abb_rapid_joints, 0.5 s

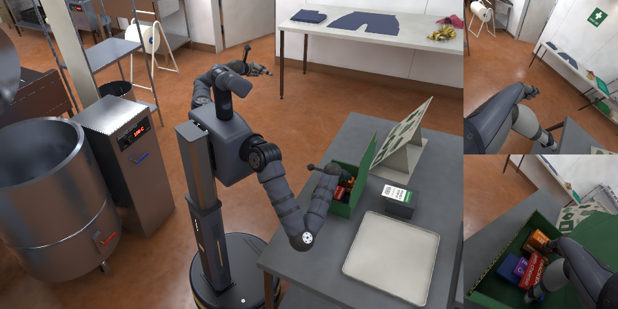R joints -16 50 13 133 50 -71 2, 406 -323 905, 6 -5 -100, 92 38 4, 96, tips 15 -10 124, 22 104 125, 4 104 125, -13 104 122, -28 103 103. L joints 73 61 -36 139 49 -109 147, 492 265 1242, 78 -42 -46, -37 -91 19, 96, tips 15 12 123, 21 -106 124, 4 -106 125, -13 -107 122, -28 -104 102. Torso joints 707. Base. Camera -591 -1058 2104, 41 66 -63, 81 -58 -8
T_ROB_R: MoveAbsJ [-16.4,49.9,13.3,132.6,50.3,-71.0,1.9], vmax, fine, tool0;
T_ROB_R: g_MoveTo 96.0;
T_ROB_R: Set_thumb [14.8,-10.3,123.6];
T_ROB_R: Set_index [21.5,103.5,125.0];
T_ROB_R: Set_middle [3.8,103.9,125.4];
T_ROB_R: Set_ring [-12.6,104.2,121.7];
T_ROB_R: Set_little [-27.9,103.4,102.7];
T_ROB_L: MoveAbsJ [73.0,61.1,-36.3,139.3,49.1,-108.9,146.6], vmax, fine, tool0;
T_ROB_L: g_MoveTo 96.0;
T_ROB_L: Set_thumb [15.0,12.0,123.1];
T_ROB_L: Set_index [21.1,-105.6,124.2];
T_ROB_L: Set_middle [4.0,-106.2,125.3];
T_ROB_L: Set_ring [-12.6,-106.9,121.5];
T_ROB_L: Set_little [-28.2,-104.4,102.2];
Set_torso [706.9];
Set_base [0.0,0.0,0.0];

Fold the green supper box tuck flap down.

T_ROB_R: MoveAbsJ [-18.8,47.3,28.5,139.2,61.2,-70.9,-0.1], vmax, fine, tool0;
T_ROB_R: g_MoveTo 95.6;
T_ROB_R: Set_thumb [15.1,-9.9,124.1];
T_ROB_R: Set_index [21.4,102.8,125.2];
T_ROB_R: Set_middle [3.9,104.0,125.3];
T_ROB_R: Set_ring [-12.5,103.9,121.8];
T_ROB_R: Set_little [-27.8,101.9,103.3];
T_ROB_L: MoveAbsJ [73.1,61.1,-36.3,139.4,49.1,-108.9,146.6], vmax, fine, tool0;
Set_base [0.0,-0.1,0.0];
